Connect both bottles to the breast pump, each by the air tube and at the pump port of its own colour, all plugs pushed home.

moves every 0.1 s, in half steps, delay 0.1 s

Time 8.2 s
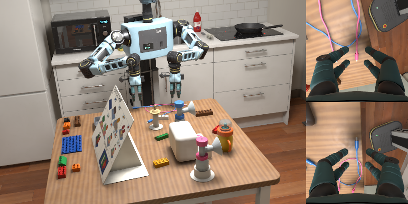C524 R464712734500600500490500600038t519473631i519528631m481528631r481473631e395672761 L522712736499600500517500599035t519526631i519474631m481474631r481525631e564666800

R500560503t500502500i500497500m500497500r500503500 L504560501502502515500t500495499i500506499m500506499r500494499
R500560503t500505499i500492498m500492498r500508498 L503560503502502513500t500499501i500501501m500501501r500500501
R500550503t500501500i500499500m500498500r500502500 L503550503t500497499i500504499m500504499r500496499
R502538504t500499501m500500501r500499501 L502538504499500504500t500500501i500500501m500500501r500501501
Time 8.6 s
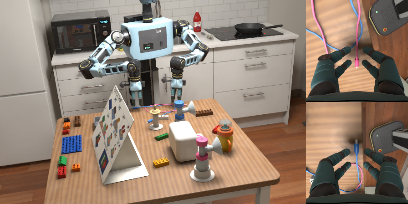C524 R464721733500600500490499600028t519478631i519523630m481523630r481478631e394674763 L522721736492600502517500598025t519521631i519479630m481479630r481520631e565670802

R500526503t500497501i500503501r500496501 L503526503t500501500r500501500
R500516503m500502501 L503516503
hold
L500502503
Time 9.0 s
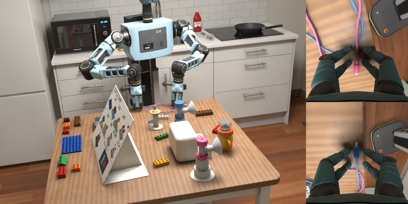C524 R464726734500600500490500600029t519477631i519523631m481523631r481477631e394676764 L522726736490600502517500598026t519521631i519479631m481479631r481520631e564672802

Rt500506500i500496501m500495500r500505500 Lt500495500i500505500m500505500r500496500
hold
Ri500496500m500495500r500505500 Li500506500
Rt500506500i500494500m500495500r500505500 Lt500495500i500506500m500505500r500496500
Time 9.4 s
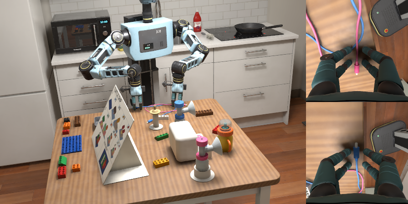C524 R464727734500600500490500600024t519480631i519521631m481520631r481480631e394676764 L522726736490600501517501598020t519518631i519482631m481481631r481519631e564672802

Rt500506500i500494500m500495500r500505500 Lt500495500i500505500m500505500r500496500
Rt500506500m500495500r500505500 Lt500495500i500506500m500505500r500496500
Rt500506500i500494500m500495500r500505500 Lt500495500i500506500m500506500r500496500
Rt500504500i500494500m500495500r500505500 Lt500495500i500506500m500506500r500496500
